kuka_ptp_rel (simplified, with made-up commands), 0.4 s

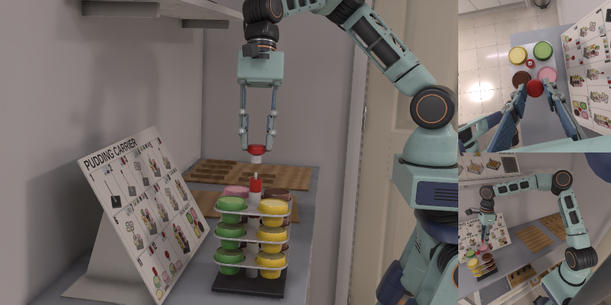R joints 20 43 77 93 -31 62 -36, 452 335 280, -2 33 -94, 100 7 0, 35. Torso joints 406. Base. Camera 368 1407 474, 13 -97 -20, -99 -14 3

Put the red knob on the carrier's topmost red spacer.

PTP_REL {A1 -11.35, A2 4.22, A3 -2.42, A4 -10.63, A5 -1.13, A6 6.31, A7 -4.76}
GRIP(25.9)
